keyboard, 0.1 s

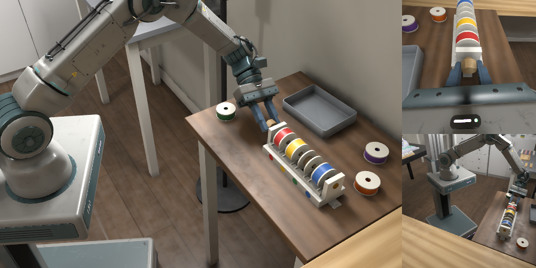R 150 754 833, 35 53 -77, -86 -14 -49, 30. Camera 1591, -3 68 73, 100 4 0

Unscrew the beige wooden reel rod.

> w1 k6 j10 x30
